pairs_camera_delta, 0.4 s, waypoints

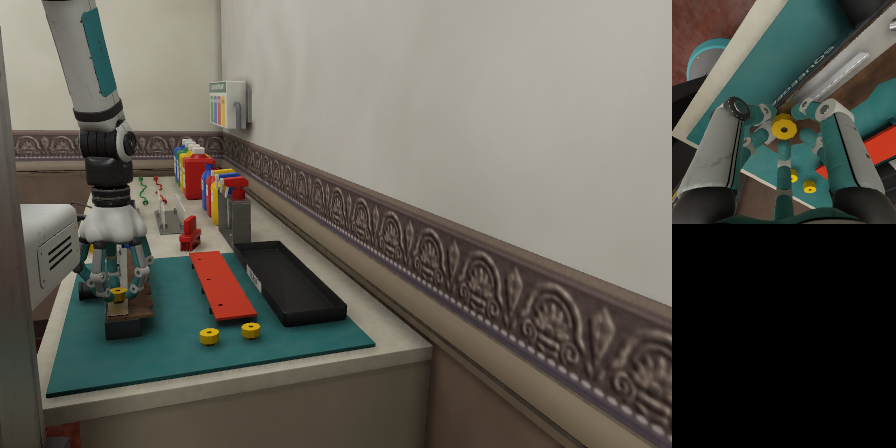R -381 111 911, -3 97 23, 98 -2 21, 41, tips 0 -29 147, 27 -9 147, 17 23 146, -16 23 147, -27 -9 146. Camera 411, 3 -97 -23

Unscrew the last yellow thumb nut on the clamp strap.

position x=+0 y=+0 z=-1 rotation rx=-1.6 ry=+47.6 rz=+11.3 grip=+1 thumb thumb_x=+0 thumb_y=-1 thumb_z=+0 index index_x=+0 index_y=+0 index_z=+0 middle middle_x=+0 middle_y=+0 middle_z=+1 ring ring_x=+1 ring_y=+0 ring_z=+0 little little_x=+0 little_y=+0 little_z=+0
